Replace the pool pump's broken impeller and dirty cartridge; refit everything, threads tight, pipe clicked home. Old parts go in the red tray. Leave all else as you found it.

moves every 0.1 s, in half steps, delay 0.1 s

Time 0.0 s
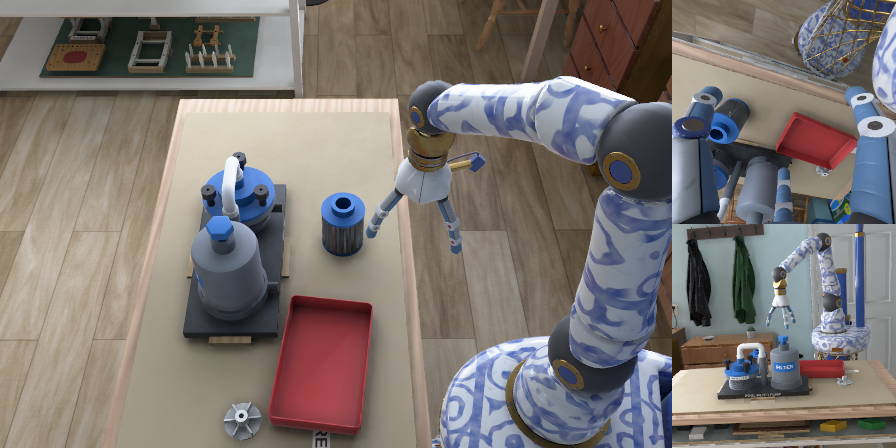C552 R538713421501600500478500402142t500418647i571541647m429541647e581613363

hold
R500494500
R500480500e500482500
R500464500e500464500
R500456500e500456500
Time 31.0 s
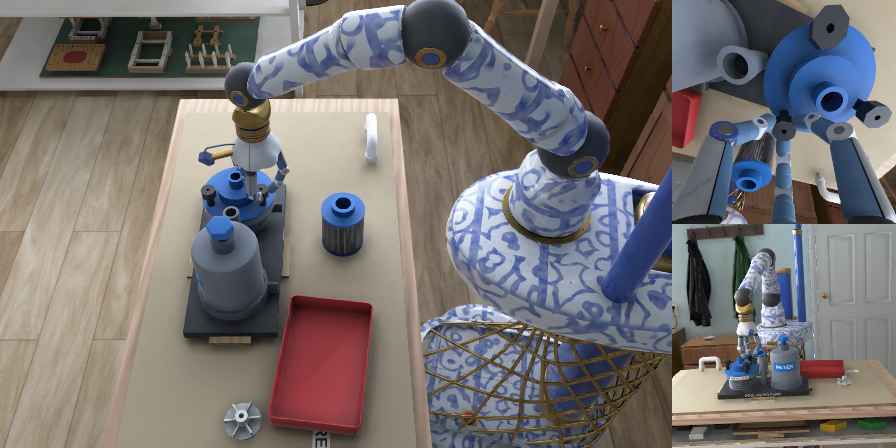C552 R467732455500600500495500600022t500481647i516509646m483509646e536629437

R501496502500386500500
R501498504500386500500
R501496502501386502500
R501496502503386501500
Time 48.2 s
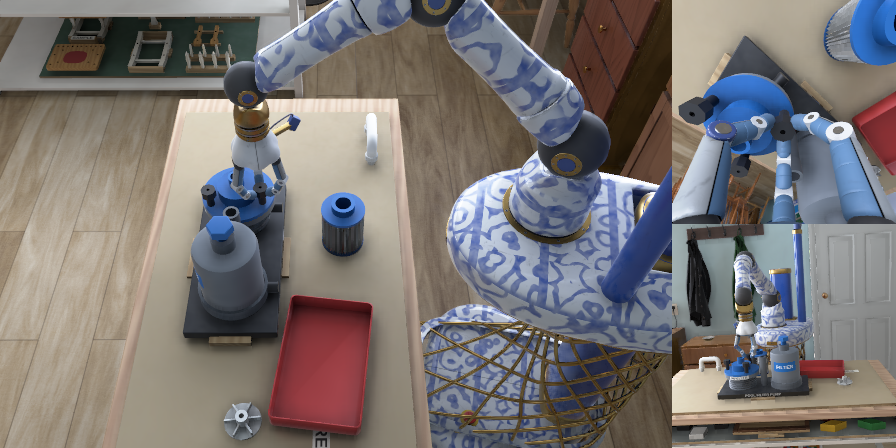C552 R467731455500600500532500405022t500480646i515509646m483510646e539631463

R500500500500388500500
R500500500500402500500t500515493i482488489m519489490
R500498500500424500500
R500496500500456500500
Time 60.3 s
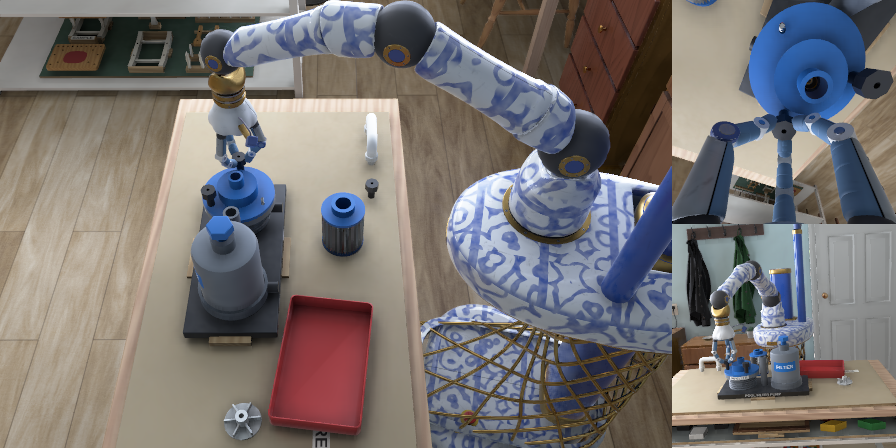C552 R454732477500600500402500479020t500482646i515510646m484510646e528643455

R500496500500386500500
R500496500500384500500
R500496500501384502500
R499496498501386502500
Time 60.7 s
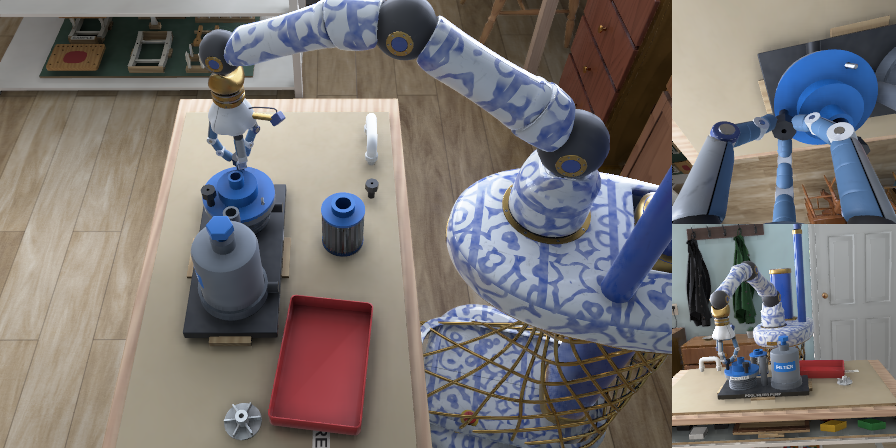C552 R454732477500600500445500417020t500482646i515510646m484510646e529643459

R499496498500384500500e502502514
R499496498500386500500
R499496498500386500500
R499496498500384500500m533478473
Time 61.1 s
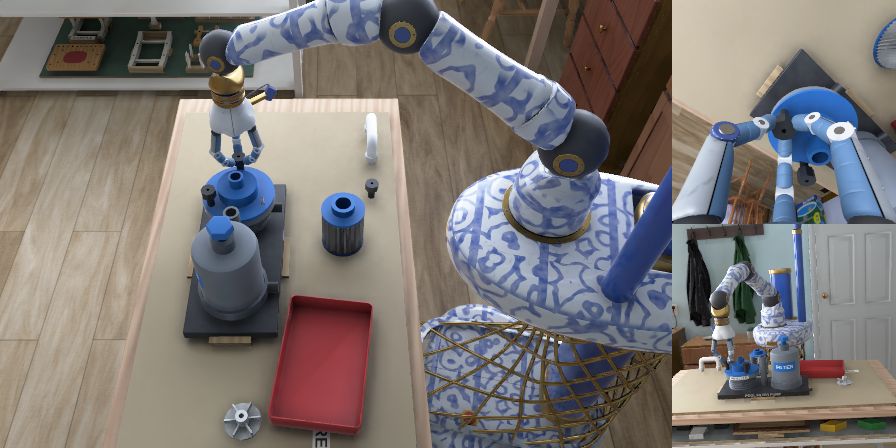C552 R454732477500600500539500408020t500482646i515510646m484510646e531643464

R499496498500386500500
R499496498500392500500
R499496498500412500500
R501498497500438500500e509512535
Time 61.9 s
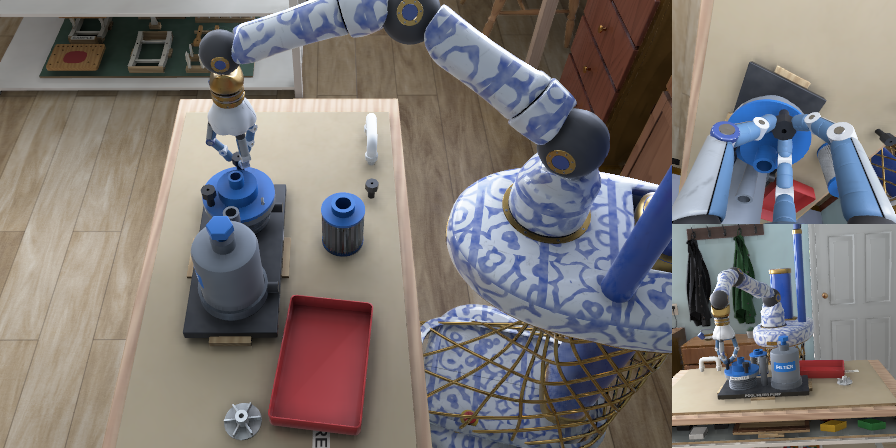C552 R454732477500600500600500496020t500482646i515510646m484510646e533650478

R499496498498500501500t500523487i476480481m525481482
Rt500526484i472478477m528479478
Rt500523487i475482482m525482482
R499496498500502500500t500509496i490492495m510493495
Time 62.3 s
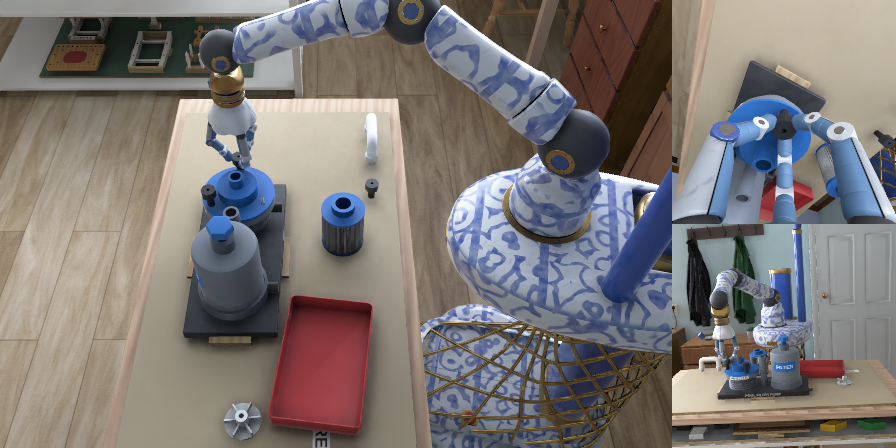C552 R454731477500600500600500496021t500482646i516509646m484510646e533650478

R500496500t500499500i500501500m500501500
R500498500500502500500t500499500i501501500m499501500
R502498499t500499500i501501500m499501500
R502496499t500498499i501500499m499500499
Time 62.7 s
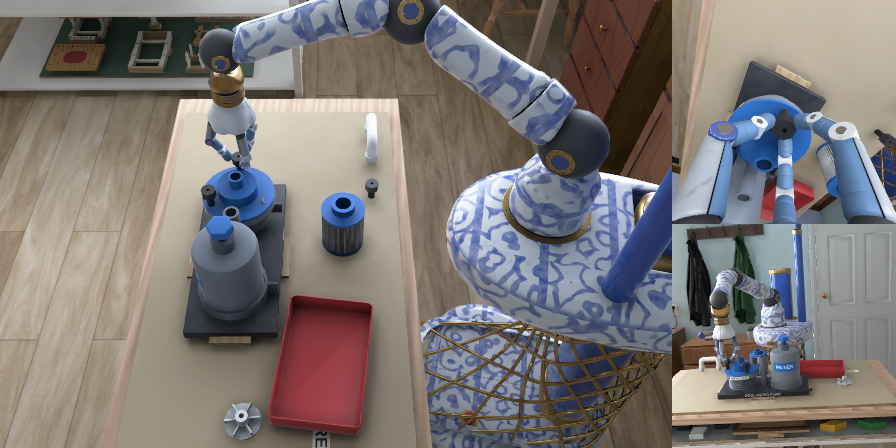C552 R454731477500600500600500495026t500479647i518511647m482512647e534650478

R500494500500504500500t500496499i503501499m497501499
R500494500500528500500t500495500i504501500m496501500
R500498500500558500500t500497500
R502500499500586500500m498500500
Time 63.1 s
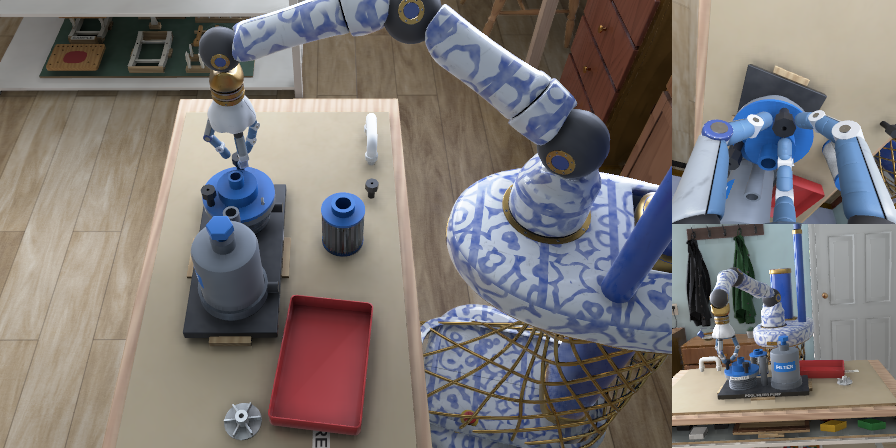C552 R454730477500600500598500480032t500475646i520512646m480513646e534649477

R502500499500606500500
R500498500500612500500
R500498500500614500500
R500500500498616501500
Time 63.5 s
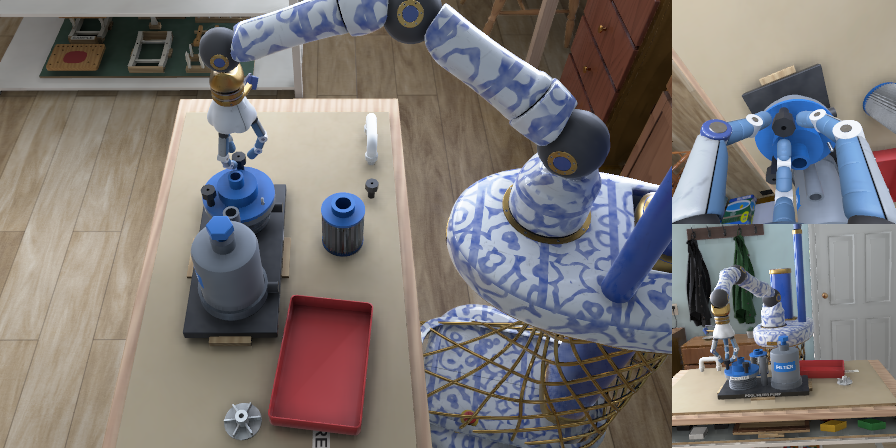C552 R454730477500600500554500416034t500475646i522512647m478513646e533646474

R500500500498614501500
R501500502500614500500
R500500500499612498500
R500498500498614501500
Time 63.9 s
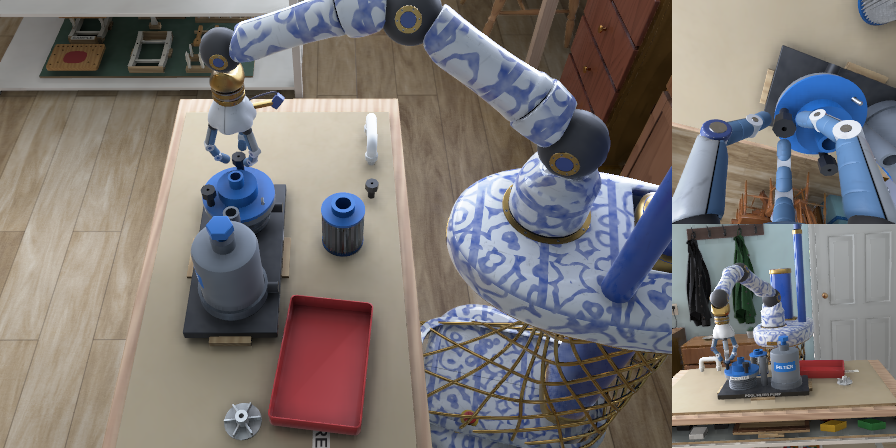C552 R454731477500600500470500405034t500475646i522512647m478513646e532644470

R500498500500614500500e498494488
R502498499500614500500
R500500500498614501500
R500500500498616501500
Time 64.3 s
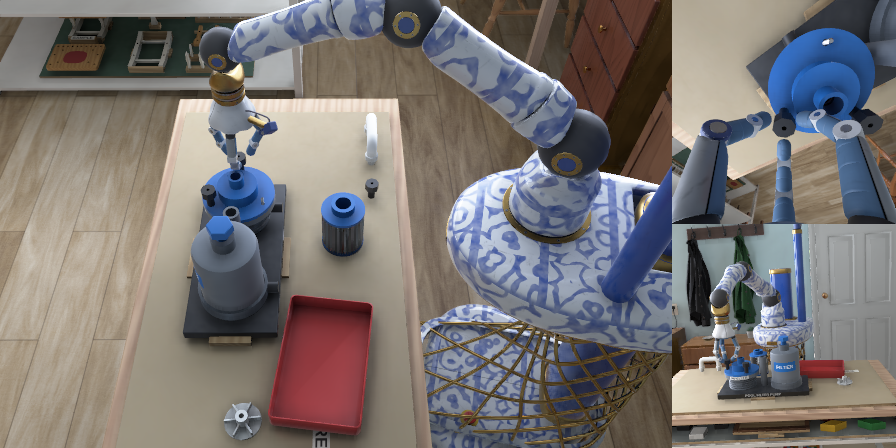C552 R454730477500600500404500473034t500475646i522512647m478513646e531642465

R501500502500614500500
R500500500499614498500
R500498500498614501500
R500500500498614501500
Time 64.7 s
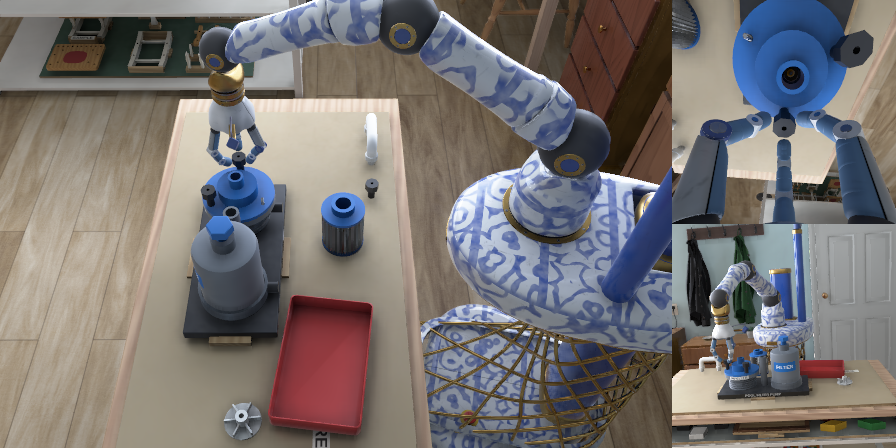C552 R454730477500600500412500547034t500475646i522512647m478513646e530642461

R500498500500614500500
R500500500500614500500
R500500500500616500500
R501498502500616500500
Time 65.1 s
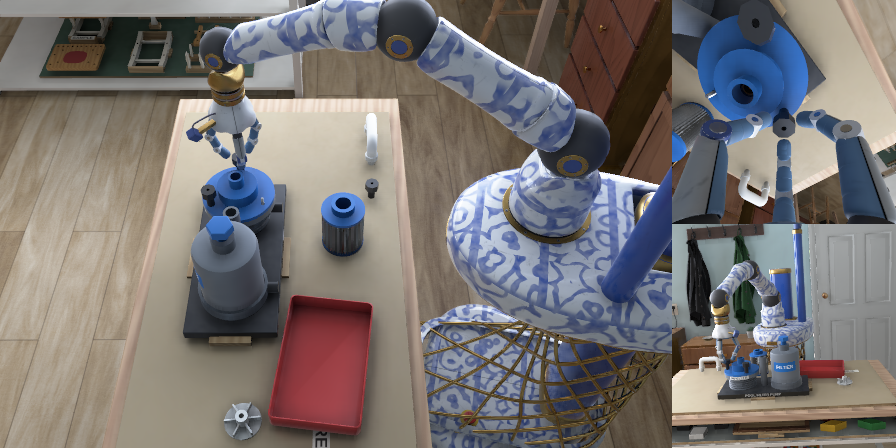C552 R454730477500600500480500598034t500475646i522512647m478513646e529642456

R500500500498614501500
R502500499498612501500
R502500499500616500500
R500500500499616498500
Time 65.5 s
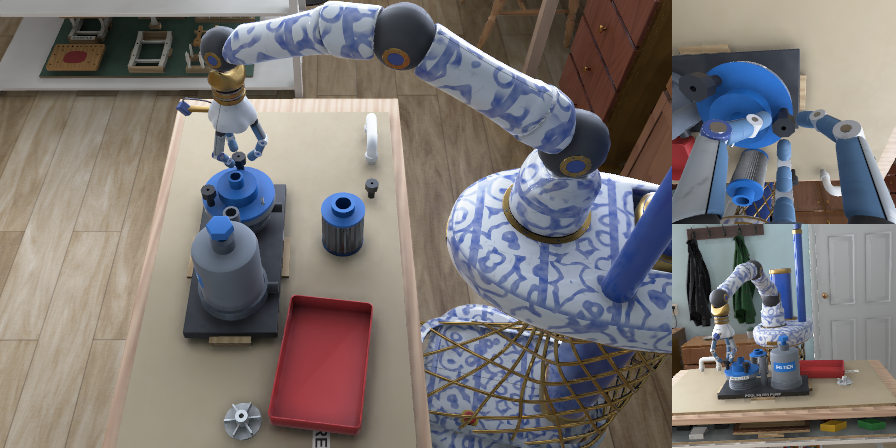C552 R454730478500600500563500578034t500475646i522512647m478513646e528642452

R500500500499614498500
R500500500500614500500
R500500500500612500500
R500500500500590500500
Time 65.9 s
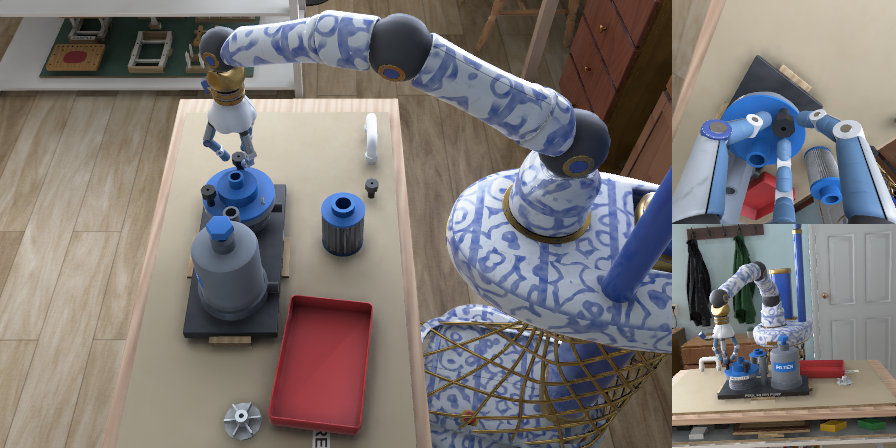C552 R454730478500600500600500502034t500475646i522512647m478513646e526644447

R500500500500564500500e493510479
R503502501499550498500e481534449
R502500499500530500500e481534449
R497496497
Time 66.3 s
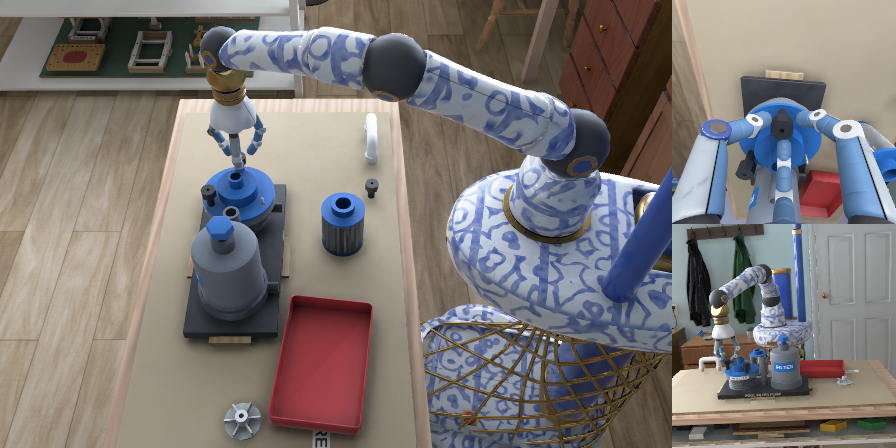C552 R454731477500600500589500454034t500475646i522512647m478513646e523649438

hold
R501500502500500500500
Rt500501500i498499500m501500500
R500502500t500504500i496498500m503498500
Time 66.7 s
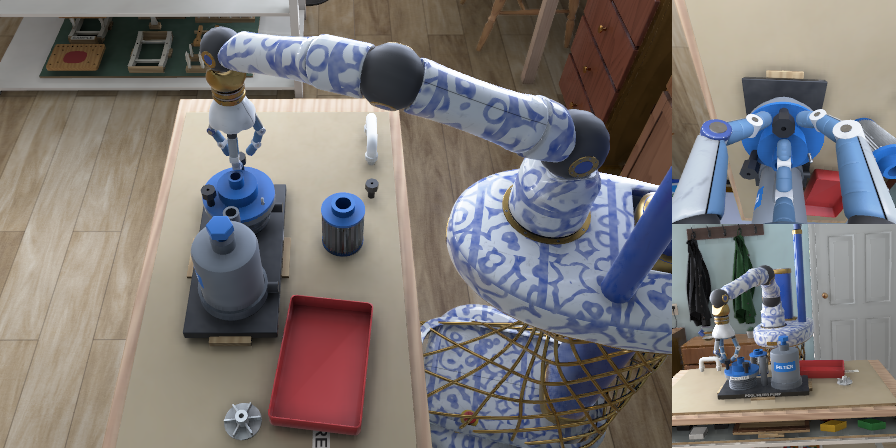C552 R454731478500600500589500454034t500475646i522512647m478513646e523649437

R501506502500498500500i496498500
Rt500504500i495498500m503498500
R500500500500496500500t500504500i495497500m503498500
R500498500500474500500t500499500m504498500
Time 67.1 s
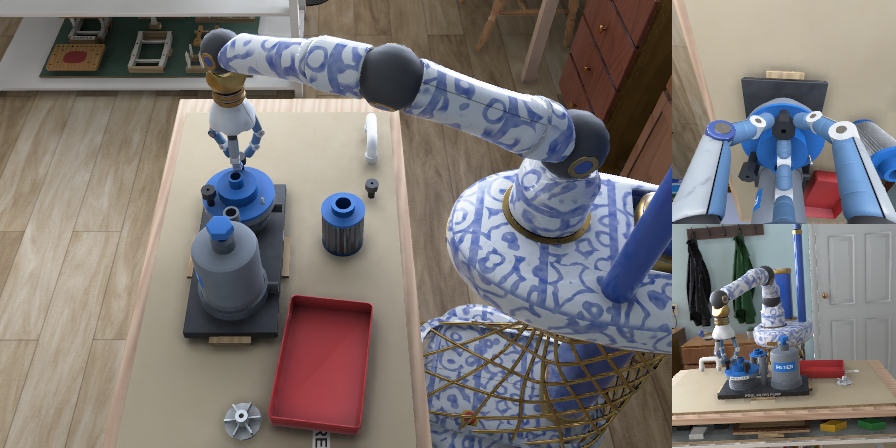C552 R454731478500600500589500455026t500479646i518510647m481511646e523650437

R500498500500446500500t500501500i499499499m500500501
R499498498500418500500t500506498i492495496m507497497
R499500498500396500500t500513494i485491491m514492492
R502500499501386502500t500517492i479487487m520489488
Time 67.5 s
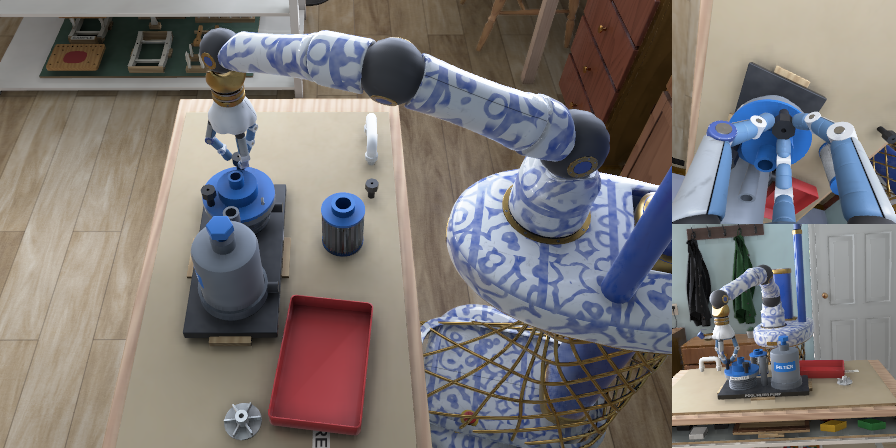C552 R454731478500600500600500502024t500480647i517510647m482510647e524649439

R502498499501386502500
R502498499502384499500
R502498499502386499500i480489488m518490490e504492511
R502498499500386500500
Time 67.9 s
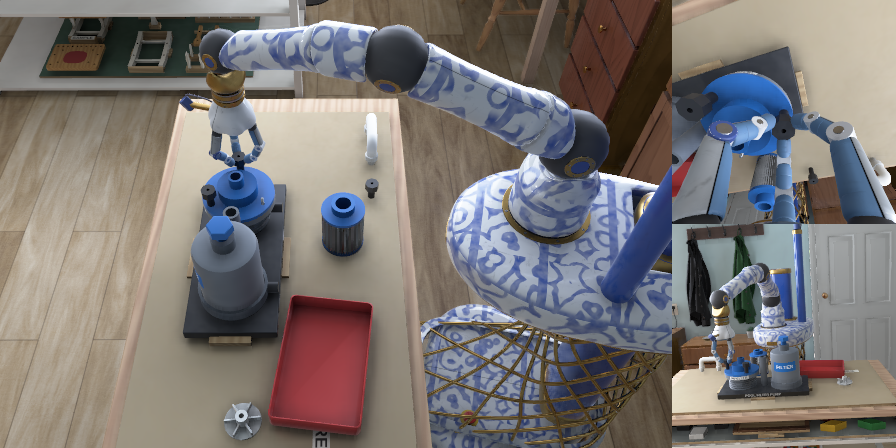C552 R454731478500600500562500578022t500481646i516508646m483510646e525646443

R502498499500386500500
R502498499500386500500
R502498499500386500500
R502496499500384500500
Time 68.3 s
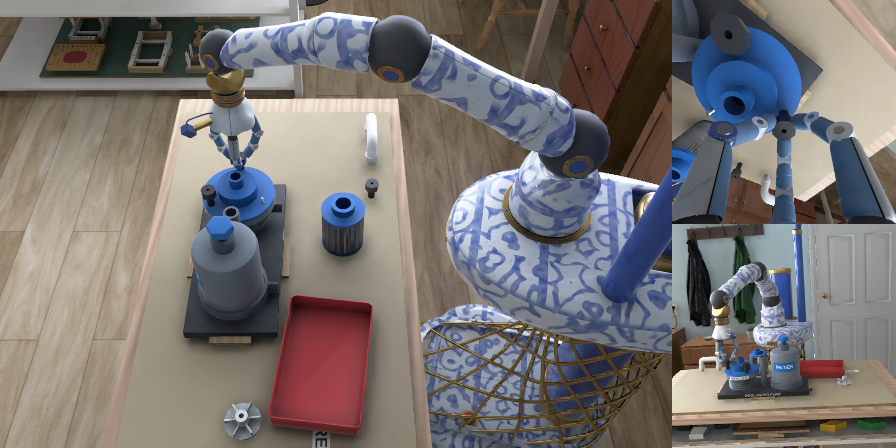C552 R454731477500600500469500595022t500481646i516509646m483510646e526644448

R503498501500384500500
R501498502501386502500
R501498502501386502500
R501498502502388499500
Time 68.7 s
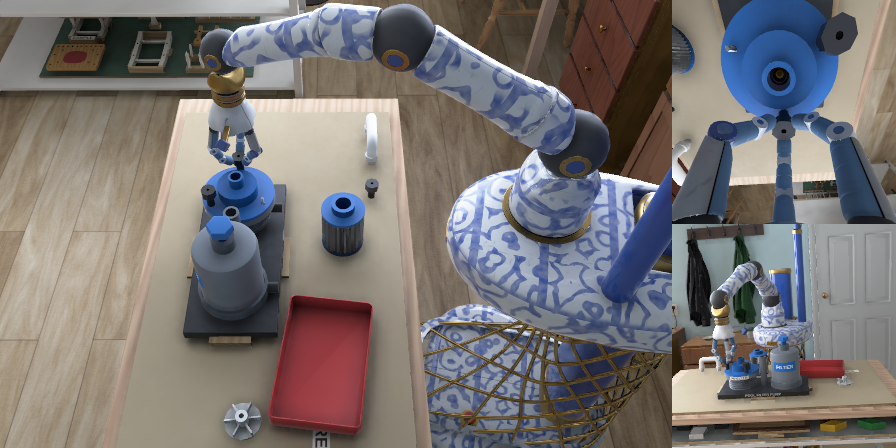C552 R454731477500600500412500547022t500481646i516509646m483510646e528643452

R500498500502386499500
R500498500500384500500
R501498502500386500500
R500498500501386502500
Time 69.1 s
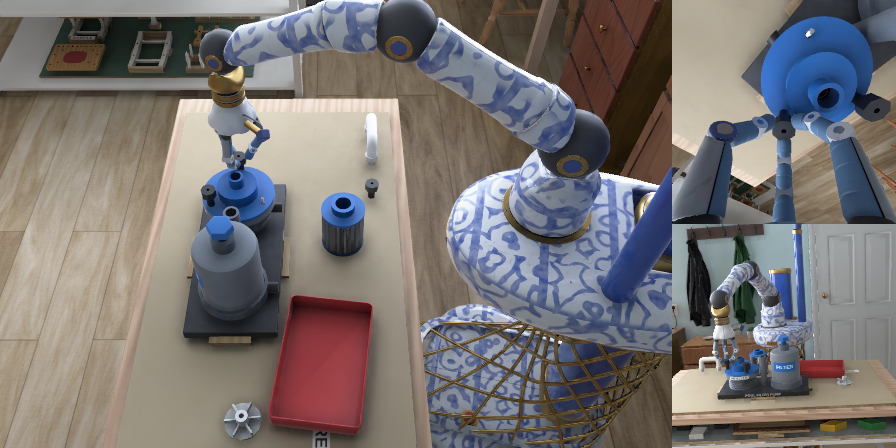C552 R454731477500600500413500451022t500481646i516509646m483510646e529642458

R500498500501386502500
R500498500500384500500
R498498501502386499500i479490488m518488489
R498498501502386499500
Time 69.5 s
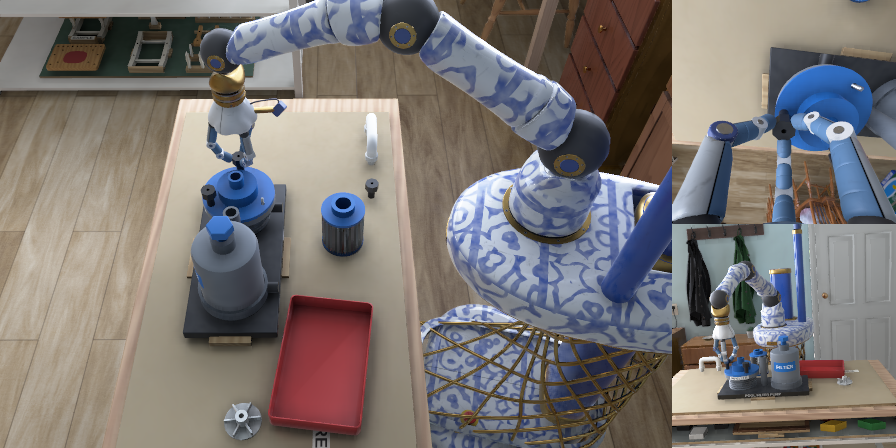C552 R454731477500600500470500405022t500481646i516509646m483510646e530642461

R500498500500386500500
R499498498500386500500
R499498498500384500500
R499498498500384500500
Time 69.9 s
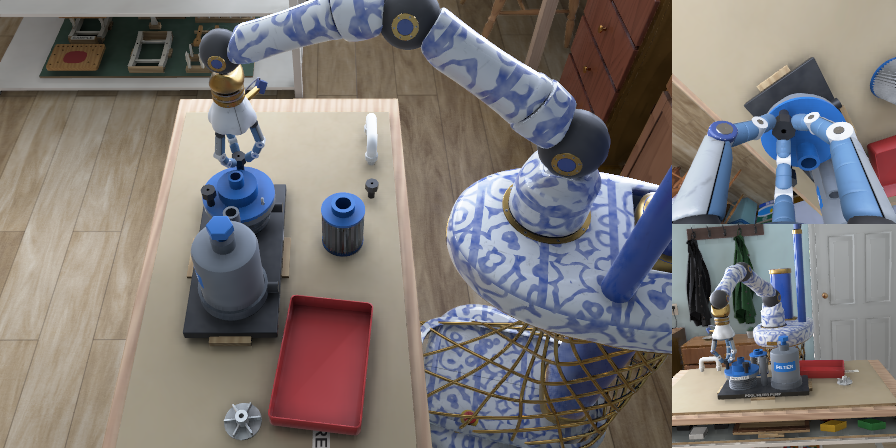C552 R454731477500600500554500416022t500481646i516509646m483509646e531644466

R499498498500388500500
R499498498500408500500
R501500497500434500500
R503502495500450500500e511524547
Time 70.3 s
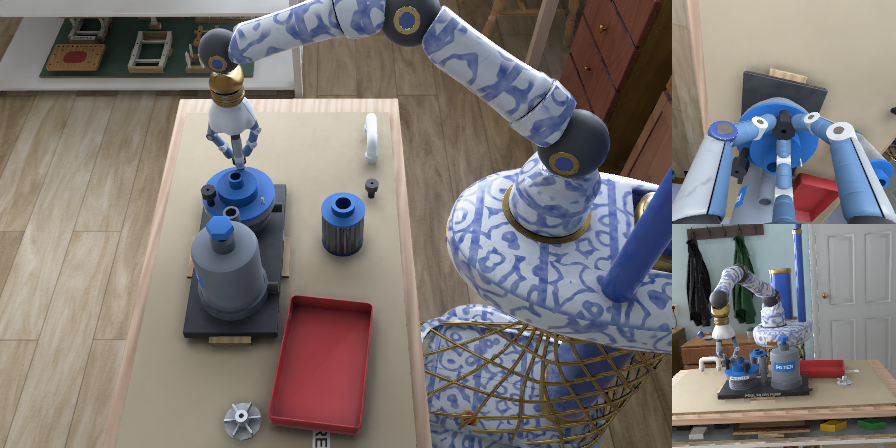C552 R454731477500600500597500476022t500481646i516509646m483509646e532645470

R501498497500466500500e512534557
R500498500m517490490
Rt500515493i481490489
Rt500511495i485493492m513493493
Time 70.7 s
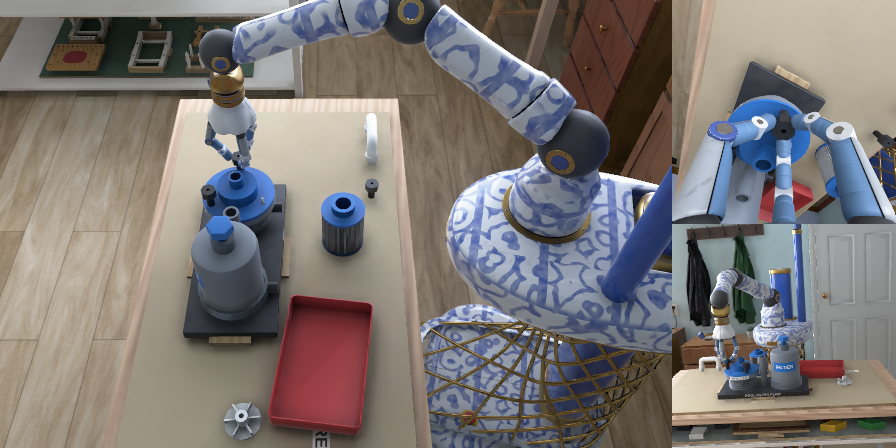C552 R454731477500600501600500496022t500481646i516509646m483509646e533650478

hold
Rt500505498i493497497m506496497
R501500497498502501500t500499500i500499500m500499500
Ri501500500m499500500
Rt500499500i501501500m499501500
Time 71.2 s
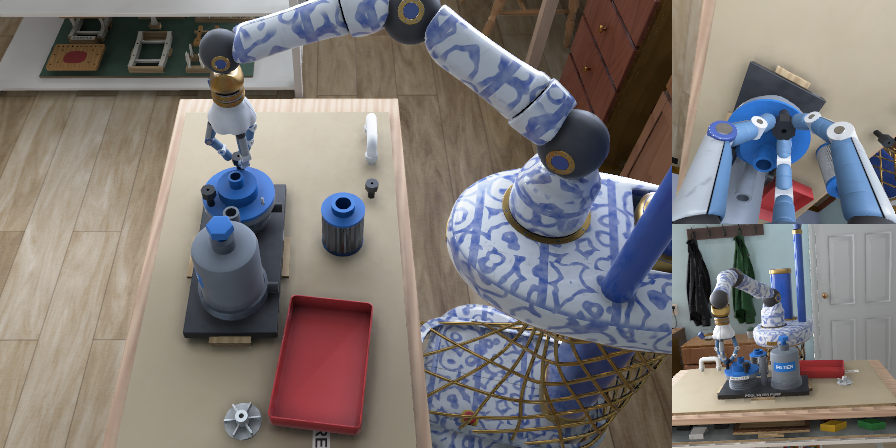C552 R454731477500600500600500496024t500480646i517509647m482510646e534650478

R500498500t500498500i501501500m498501500
R500494500500502500500t500498500i501502500m498501500
R500494500500522500500t500498500
R500498500500552500500t500499500
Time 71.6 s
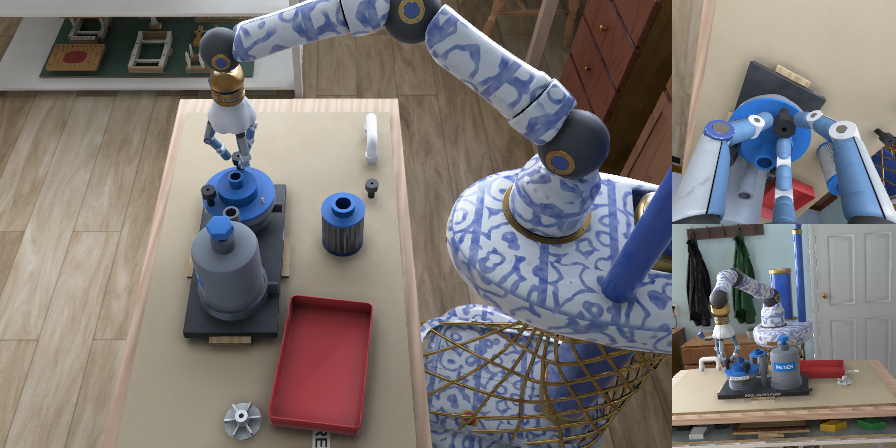C552 R454730477500600500600500492029t500477646i519511647m480511646e534649478

R500500500500580500500
R500500500500602500500
R500498500500614500500i502501500
R500498500500614500500m499501500
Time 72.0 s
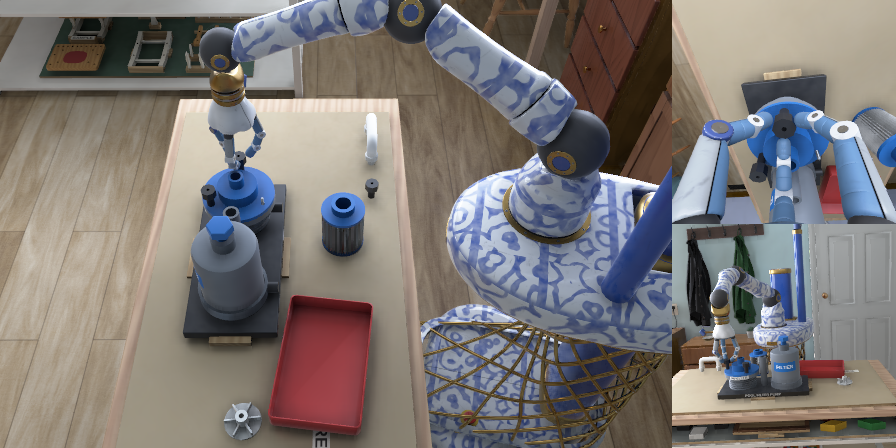C552 R454730477499600500566500425030t500476646i520512647m480511646e533647474

R501500502498614501500t500499500
R500498500498614501500
R500498500499616498500
R502500499499614498500e496496487
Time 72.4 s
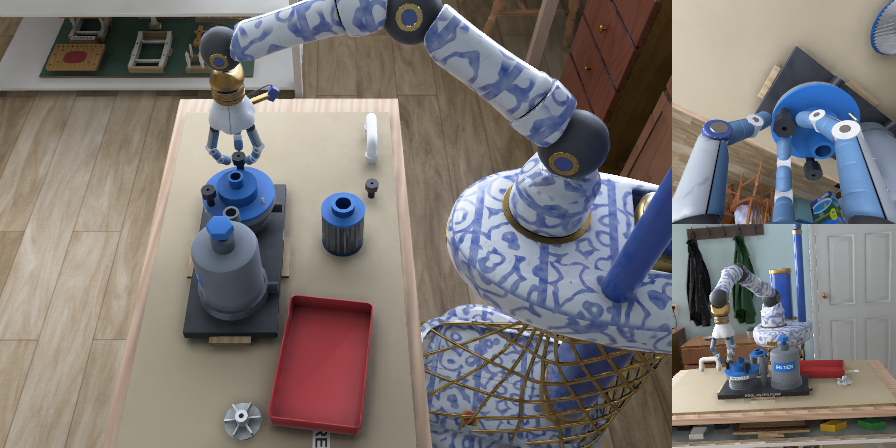C552 R454730477499600500496500400033t500475647i521512647m479512646e533645471

R500500500500614500500
R501498502498614501500
R500498500498614501500
R500500500500614500500
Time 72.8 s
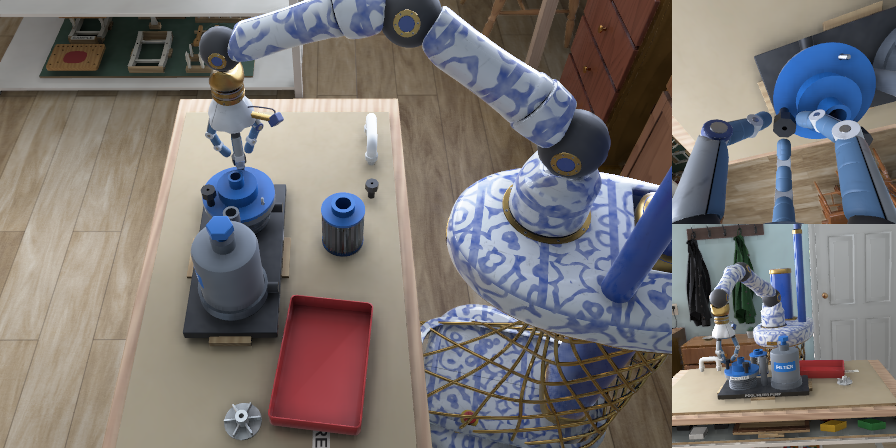C552 R454730477500600500414500448033t500475647i521512647m479512646e531643466

R500500500500614500500
R502500499498614501500
R502498499498614501500
R500498500500614500500
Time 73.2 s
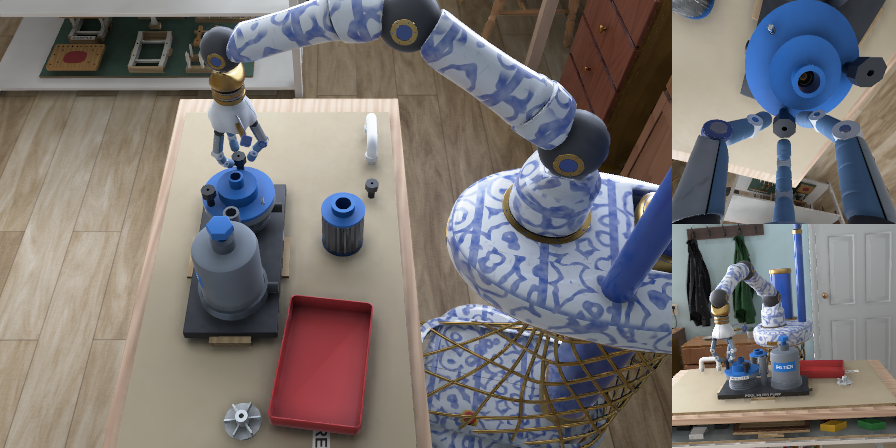C552 R454730477500600500403500523033t500475647i521512647m479512646e531642463

R500500500499614498500
R500500500498614501500
R500498500500614500500
R500498500500614500500
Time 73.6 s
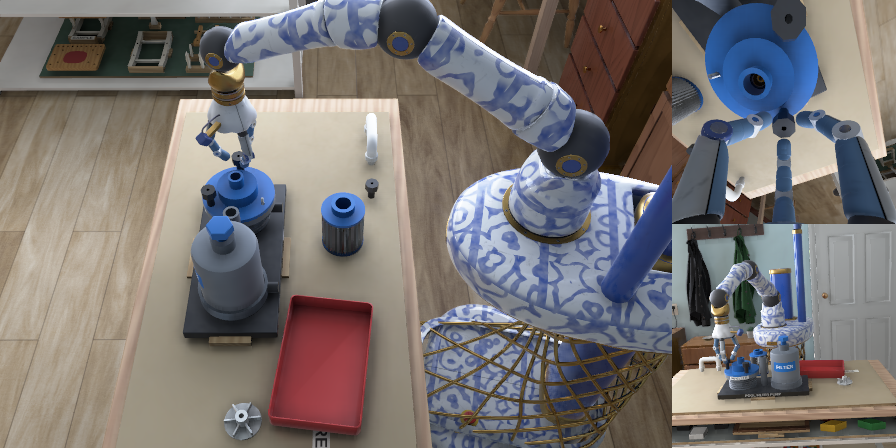C552 R454730477500600500456500590033t500475647i521512647m479512646e529642458

R500500500500614500500
R501500502498614501500
R500500500498614501500
R500500500500614500500
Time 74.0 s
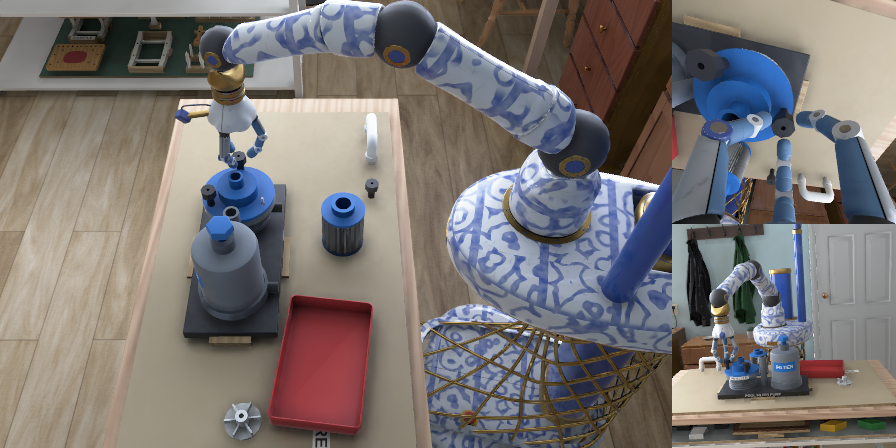C552 R454730478500600500540500592033t500475647i521512647m479512646e528642453

R500498500500616500500
R502500499499614498500
R502500499497614499500
R500500500500614500500
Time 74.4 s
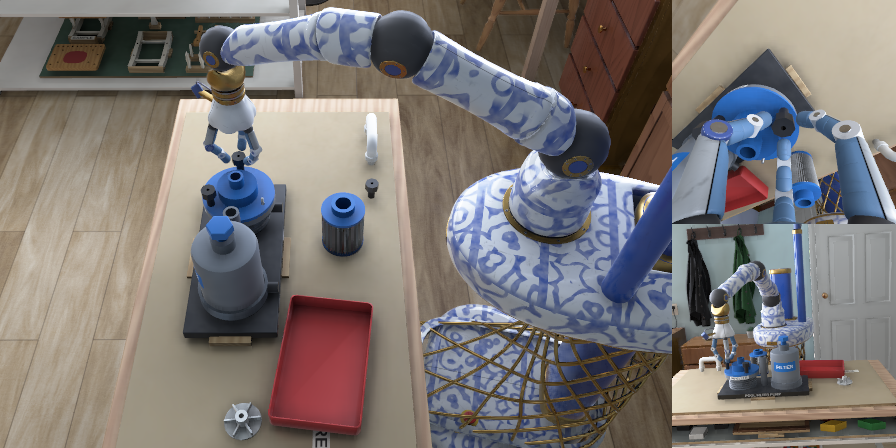C552 R454730478500600500599500517033t500475647i521512647m479512646e526644447

R500500500500594500500
R500500500500566500500
R503502501499552498500e483528455
R502500499500536500500e479536442
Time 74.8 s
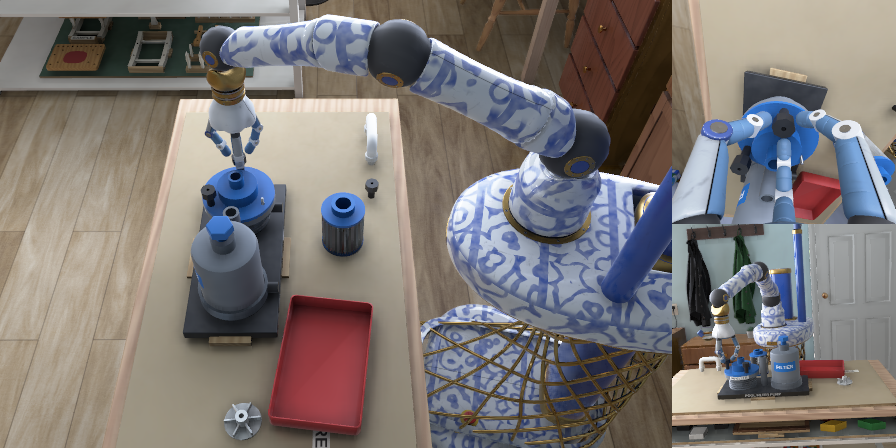C552 R455730478500600500593500464033t500475647i521512647m479512646e526645445

hold
R501498502500502500500
hold
Ri499499499
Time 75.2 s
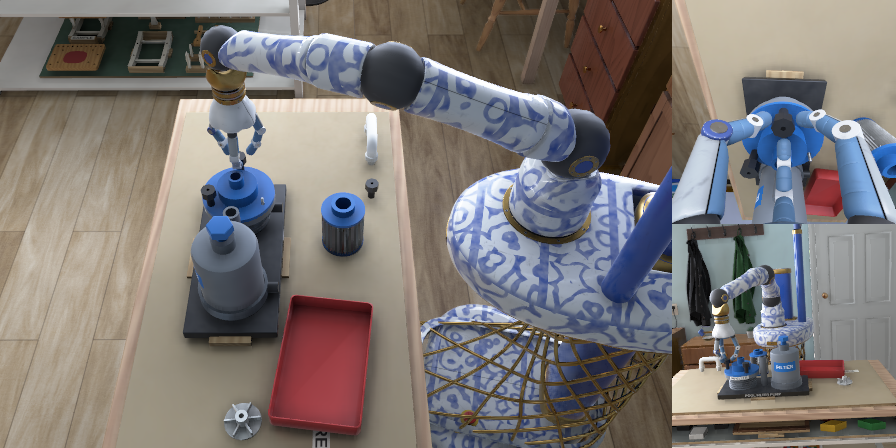C552 R454730478500600500589500454033t500475647i521512647m479512646e523649437

R500502500t500505500i495497499m503498500
R500508500500498500500i495497500
R500508500t500505500m503498500
R500502500500498500500t500505500i496498500m504498500
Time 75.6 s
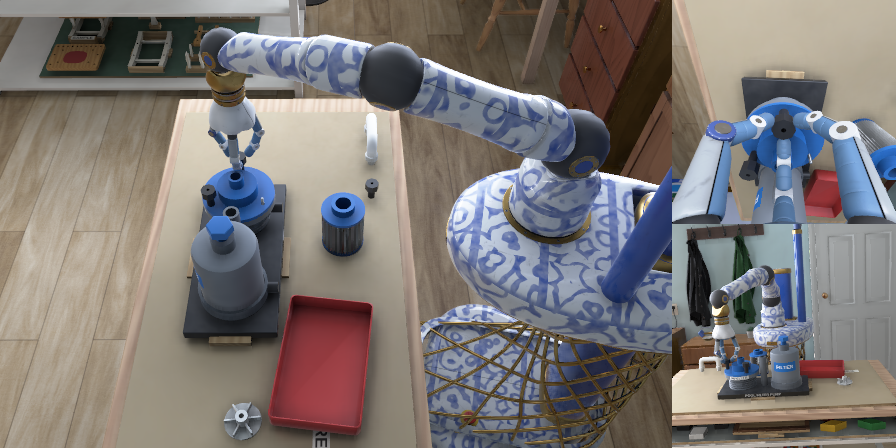C552 R454731478500600500589500454026t500479647i518510647m481511646e523650437

R500498500500480500500t500503499i495497498m504498499
R500500500500452500500t500509495i488493493m511494494
R500500500500422500500t500515492i481488488m518490489
R500500500501400502500t500516492i481488488m519489489
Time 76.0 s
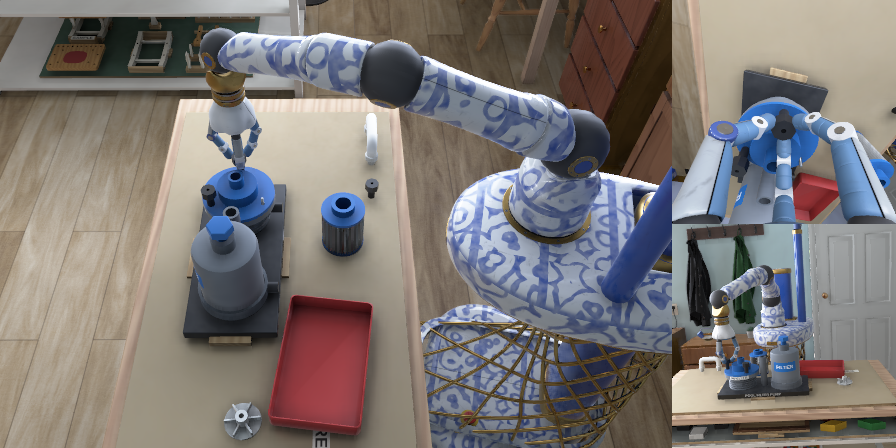C552 R454731478500600500598500479023t500481646i516510646m482510646e523649438

R500498500501390502500t500515493
R500498500502386499500
R500498500502384499500m518490490
R500498500501386502500i483487489e504492511
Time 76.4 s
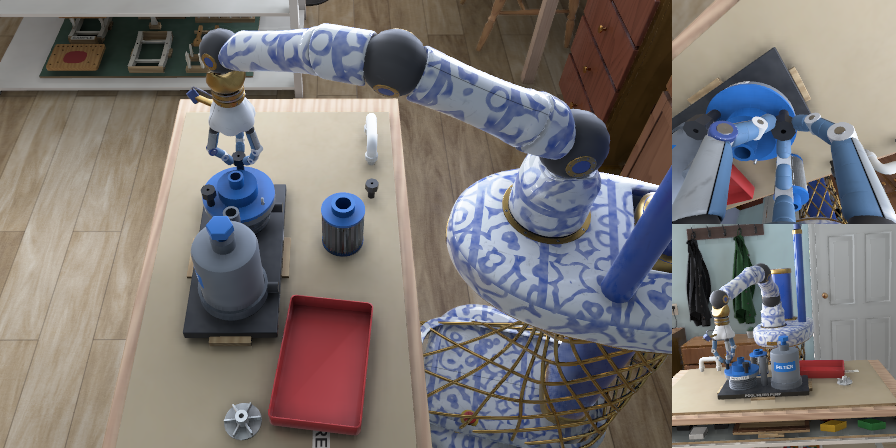C552 R454731478500600500574500567022t500481646i515510646m483510645e525646443

R500498500501384502500
R502498499500386500500
R502498499500386500500
R500498500500386500500
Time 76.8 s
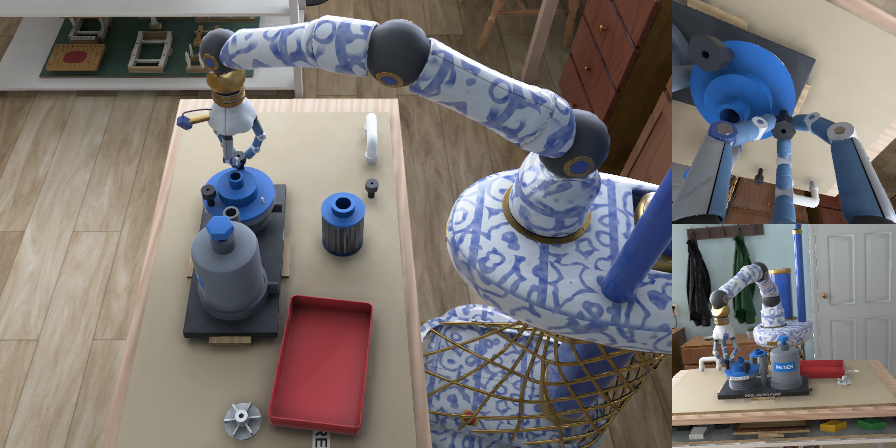C552 R454731478500600500506500600022t500481646i516510646m483510645e526645445

R500498500502386499500
R500498500503386501500
R502498499500386500500
R502498499500386500500
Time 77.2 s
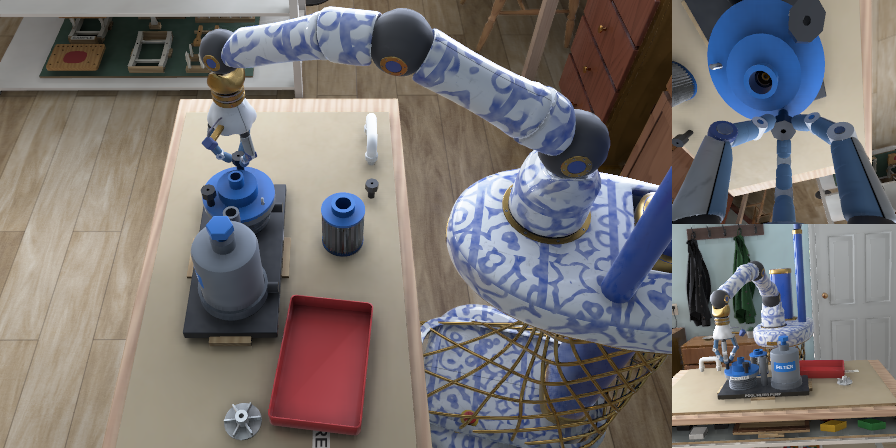C552 R454731477500600500427499569022t500481646i516510646m483510645e527643450

R500498500500384500500
R500498500500384500500
R501498502500384500500
R500498500501386502500
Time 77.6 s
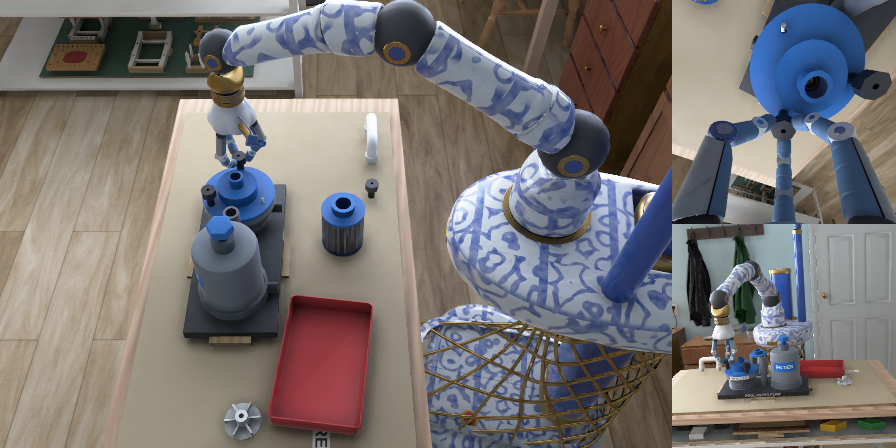C552 R454731477500600500401500487022t500481646i516510646m483510645e528643455

R500498500501386502500
R500498500502384499500
R501498502502384499500
R500498500500386500500
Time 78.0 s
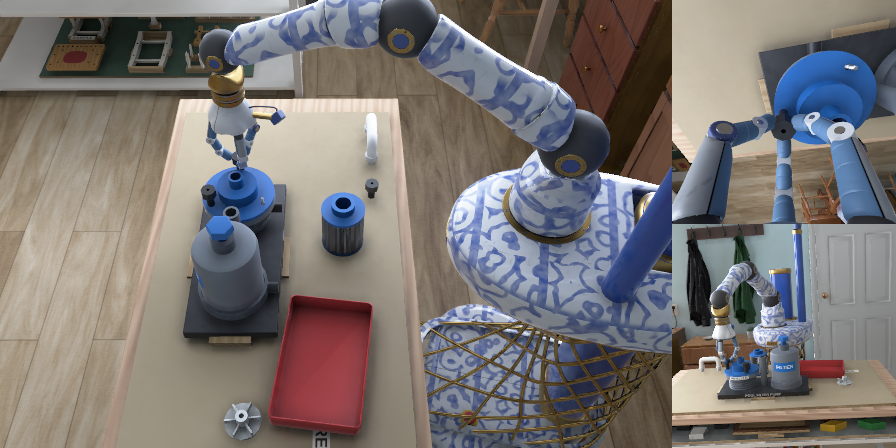C552 R454731477500600500457500410022t500481646i516510646m483510645e530643461

R500498500500386500500
R500498500500386500500i483486489
R500498500500386500500
R498498501501384502500
